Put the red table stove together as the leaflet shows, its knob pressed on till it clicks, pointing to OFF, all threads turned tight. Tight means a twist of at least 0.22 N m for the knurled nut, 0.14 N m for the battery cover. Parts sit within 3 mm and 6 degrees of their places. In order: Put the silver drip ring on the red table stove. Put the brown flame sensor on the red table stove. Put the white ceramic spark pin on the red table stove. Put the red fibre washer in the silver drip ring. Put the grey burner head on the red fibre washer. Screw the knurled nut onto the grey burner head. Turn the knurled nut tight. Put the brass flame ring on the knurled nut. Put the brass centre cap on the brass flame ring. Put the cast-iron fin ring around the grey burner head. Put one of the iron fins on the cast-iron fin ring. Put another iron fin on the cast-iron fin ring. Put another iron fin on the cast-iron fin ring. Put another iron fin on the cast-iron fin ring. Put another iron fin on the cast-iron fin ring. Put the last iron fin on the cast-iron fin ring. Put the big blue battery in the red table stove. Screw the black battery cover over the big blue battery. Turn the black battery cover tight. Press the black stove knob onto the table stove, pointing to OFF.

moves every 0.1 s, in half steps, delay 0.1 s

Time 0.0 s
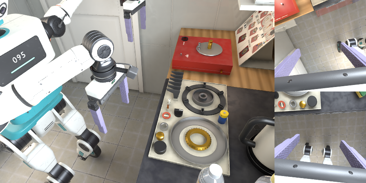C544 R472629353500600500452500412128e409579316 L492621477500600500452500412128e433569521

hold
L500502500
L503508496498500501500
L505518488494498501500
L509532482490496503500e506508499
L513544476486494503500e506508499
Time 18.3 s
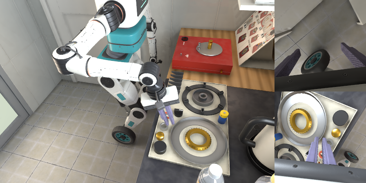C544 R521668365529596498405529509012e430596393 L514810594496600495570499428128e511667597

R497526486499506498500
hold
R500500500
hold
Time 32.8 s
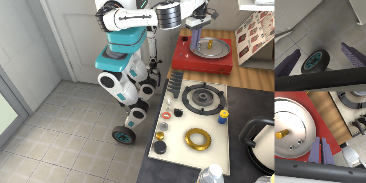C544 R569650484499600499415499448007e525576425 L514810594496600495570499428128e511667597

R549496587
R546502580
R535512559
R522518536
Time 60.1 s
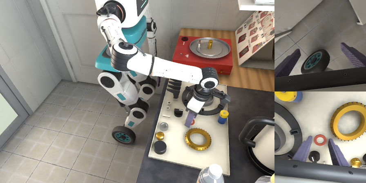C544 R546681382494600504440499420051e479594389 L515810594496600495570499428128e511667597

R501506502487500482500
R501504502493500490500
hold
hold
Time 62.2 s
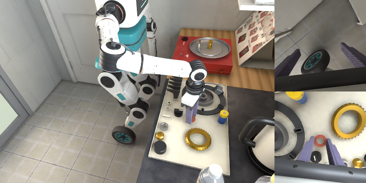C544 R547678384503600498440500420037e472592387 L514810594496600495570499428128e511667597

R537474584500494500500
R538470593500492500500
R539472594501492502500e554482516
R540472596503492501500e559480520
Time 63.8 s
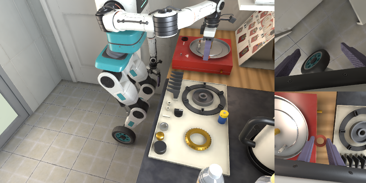C544 R582652468503600499462500407037e525580423 L514810594496600495570499428128e511667597

R540472596501492497500
R539474594501492497500
R538484588499492498500
R533496577499492498500
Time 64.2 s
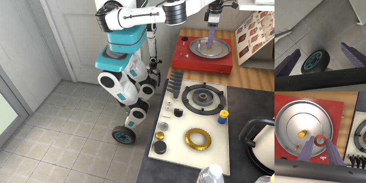C544 R590646487502600499467500405037e532579438 L514810594496600495570499428128e511667597

R521510552
R512518525
R506514508
hold
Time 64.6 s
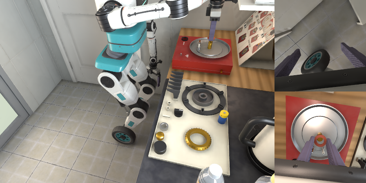C544 R595648499503600498471499404037e536581452 L514810594496600495570499428128e511667597

hold
hold
hold
R499506498504498503500
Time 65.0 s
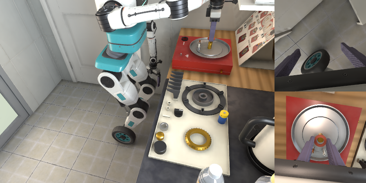C544 R595648499503600499471500404037e536581452 L514810594496600495570499428128e511667597

R499510498506498504500
R499512498
R500514500503500501500
R500520500
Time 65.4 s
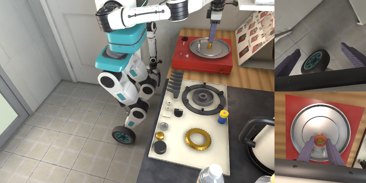C544 R595650499502600502472502404037e536582450 L514810594496600495570499428128e511667597

R500526500
R500532500
R500536500
R500534500
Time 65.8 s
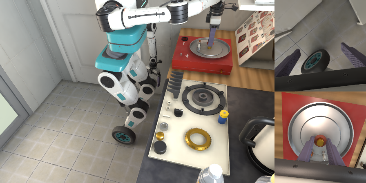C544 R595658499501600502472502404037e536586450 L514810594496600495570499428128e511667597

R500530500
R500522500
R500516500
hold
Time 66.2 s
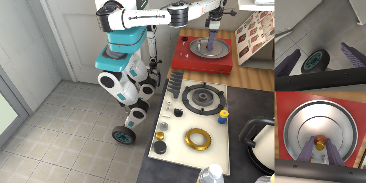C544 R595663499501600502472502404037e537589450 L514810594496600495570499428128e511667597

hold
R500502500500500500510
R500500500
hold
R500498500
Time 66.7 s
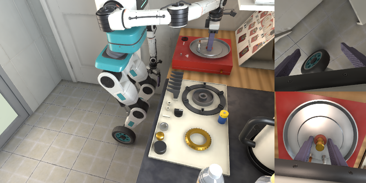C544 R595663499501600502472502404047e537589450 L514810594496600495570499428128e511667597

hold
hold
hold
R500474500e499480503
R499446498
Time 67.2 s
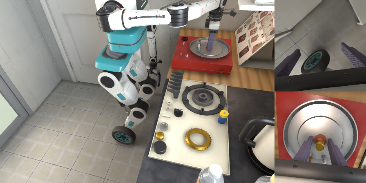C544 R595662499501600502472502404047e537589450 L514810594496600495570499428128e511667597

R497430495
R497430488
R493452477
R488478461498500501503
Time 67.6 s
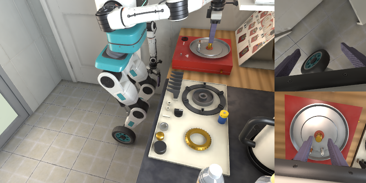C544 R595647497502600502472502404047e535581449 L514810594496600495570499428128e511667597

R480498441
R475508425
R471520414
R469530408500500500500
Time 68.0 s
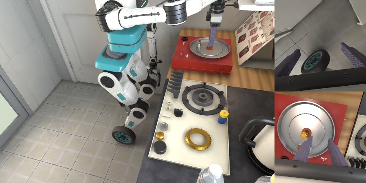C544 R590647483502600501472502404050e532579437 L514810594496600495570499428128e511667597

R468534407
R471534408498500501500
R471534408e456508437
R471534408
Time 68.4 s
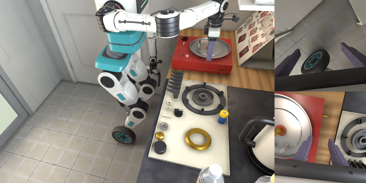C544 R583655462502600501472501404050e523583419 L515810594496600495570499428128e511667597

R468532407497500499500
R468534407
R470534406
R471534408
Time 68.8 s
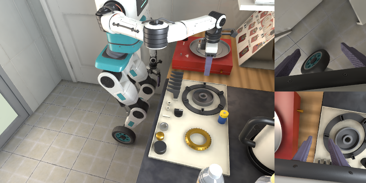C544 R576662441503600500472501404050e511585406 L514810594496600495570499428128e511667597

R469532408
R471530412
R477526429497500499500
R484520448
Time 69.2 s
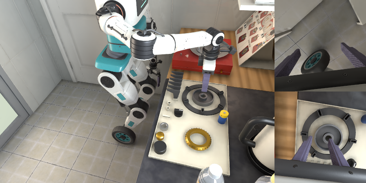C544 R569670420503600499472500404050e497590396 L514810594496600495570499428128e511667597

R491510473
hold
R500500500
hold
R500504500e501494502
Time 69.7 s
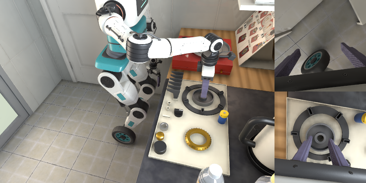C544 R568671416503600499472500404050e495591395 L514810594496600495570499428128e511667597

R500520500
R503536501
R500540500
R500532500
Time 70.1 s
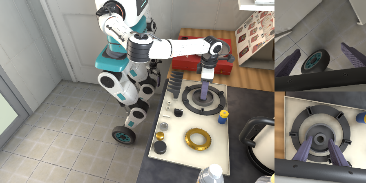C544 R568677416503600499472500404050e497593395 L514810594496600495570499428128e511667597

R500518500
hold
hold
R500500500500502500460
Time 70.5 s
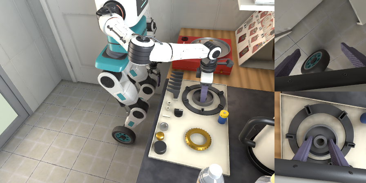C544 R568680416503600499472500404050e497594396 L514810594496600495570499428128e511667597

R500500500500502500460
R500500500500500500460
R500500500500500500460
R500500500502500499490
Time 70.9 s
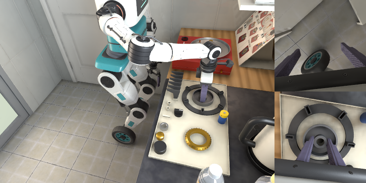C544 R568680416503600499471500404040e497594396 L514810594496600495570499428128e511667597

R500500500500500500490
R500500500500500500490
hold
hold
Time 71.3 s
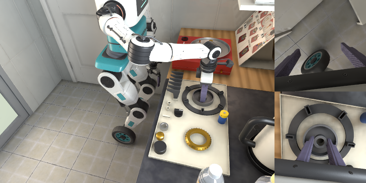C544 R568680416503600499471500404039e497594396 L514810594496600495570499428128e511667597

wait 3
R503476505
R505452515
R514442538
R519446562
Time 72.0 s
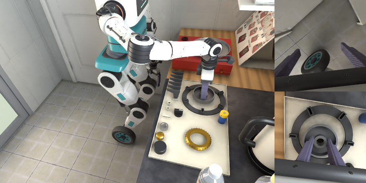C544 R569675418503600499471500404039e497592396 L514810594496600495570499428128e511667597

R527452578
R529456586e551474535
R530458590
R529460591
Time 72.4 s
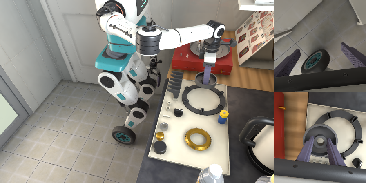C544 R575663437503600499471500404039e508585404 L514810594496600495570499428128e511667597

R529462591
R531460592
R531460592
R529460591
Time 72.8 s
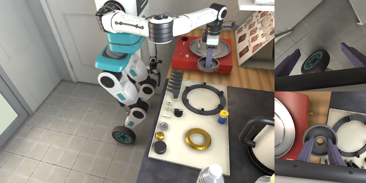C544 R582654457503600499471500404039e520582416 L514810594496600495570499428128e511667597

R530460590
R530462590
R529468586e536480574
R526474581
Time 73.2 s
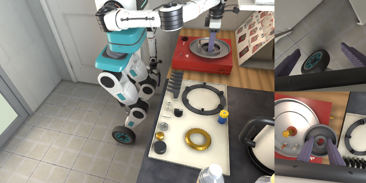C544 R587647475503600499471500404039e527579428 L514810594496600495570499428128e511667597

R527486583
R529498584
R523510566
R514516542
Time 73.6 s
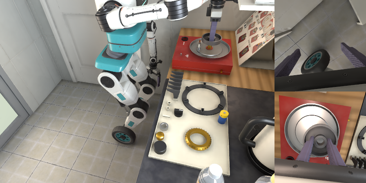C544 R594644496502600499471500404039e535578449 L514810594496600495570499428128e511667597

R506512517
R502504504
hold
hold
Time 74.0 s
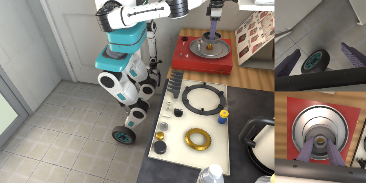C544 R595646499503600499471500404039e536579451 L514810594496600495570499428128e511667597

R500504500
R500508500
R500510500
R498512501
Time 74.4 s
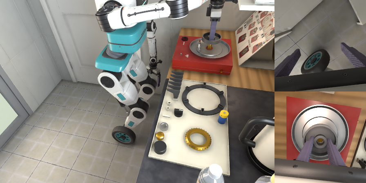C544 R595648499503600499471500404039e536580451 L514810594496600495570499428128e511667597

R498520501
R500528500
R502532499
R500532500
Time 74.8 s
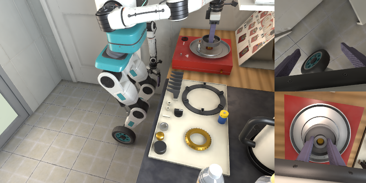C544 R595653499503600499471500404039e536583451 L514810594496600495570499428128e511667597

R500528500
R500524500
R500518500
R500512500
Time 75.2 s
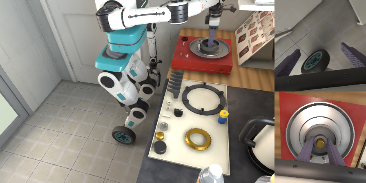C544 R595659499503600499471500404039e536586451 L514810594496600495570499428128e511667597

R500506500
hold
hold
R500502500501498502510
R500500500
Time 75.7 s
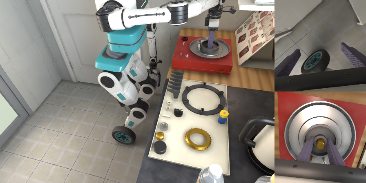C544 R595660499503600499471500404039e537586451 L514810594496600495570499428128e511667597

R500500500500500500500
hold
hold
hold
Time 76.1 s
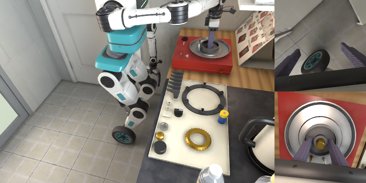C544 R595660499503600499472500404049e537587451 L514810594496600495570499428128e511667597

hold
R499472498
R498444496
R493434490500504500500
R484440481500506500500
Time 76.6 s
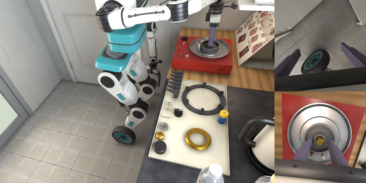C544 R595652499503600499471500404049e536583451 L514810594496600495570499428128e511667597

R474464459500510500500
R462490441501514502500
R453506425501518502500
R445512415501520502500e458492409
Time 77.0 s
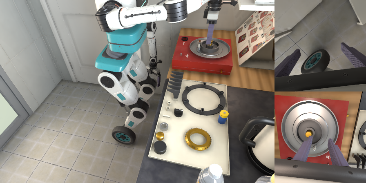C544 R587646486503600499461500408049e530578434 L514810594496600495570499428128e511667597

R441514411501522502500
R441516411499522503500
R443518410499522503500
R444516412501522502500
